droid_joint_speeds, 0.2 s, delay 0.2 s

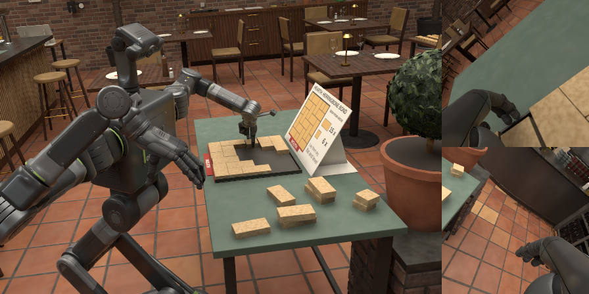R joints 108 81 -59 128 -78 91 -149, 329 -289 350, 0 0 -100, 94 35 1, 96, tips 15 -12 123, 21 106 124, 4 106 125, -13 107 122, -28 104 102. L joints 91 112 -113 110 47 -90 127, 149 664 32, -3 6 -100, 51 -86 -7, 64, tips 15 -7 124, 23 -86 125, 6 -86 125, -10 -40 65, -22 -39 58. Torso joints 268. Base. Camera 784 -969 783, -40 82 -41, 91 41 -7

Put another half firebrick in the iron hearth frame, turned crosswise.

[0.00, 0.00, 0.00, 0.00, 0.00, 0.00, 0.00, 0.00, 0.000, 0.000, 0.000, 0.000, 0.000, 0.000, 0.000, 0.000, 0.000, 0.000, 0.000, 0.000, 0.000, 0.000, 0.000, 0.05, 0.02, -0.03, -0.04, -0.02, 0.02, -0.05, 0.36, 0.000, -0.005, 0.000, 0.000, 0.000, 0.000, 0.000, 0.000, 0.000, 0.000, 0.000, 0.000, -0.003, -0.002, 0.006, 0.000, 0.000, 0.000, 0.00]
